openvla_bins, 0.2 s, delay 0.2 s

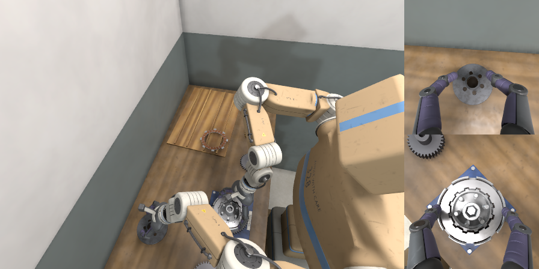R 106 287 827, -31 74 59, -51 -66 56, 116, tips 0 -67 147, 0 66 147. L -204 317 794, -60 42 68, 14 -79 60, 54, tips 0 36 146, 0 -35 147. Base. Camera 896, -5 -61 -79

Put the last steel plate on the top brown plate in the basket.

128 128 128 128 128 128 248 128 125 128 128 132 127 128 128 128 128 128 128 109 128 128 128 128 128 128 128 128 128
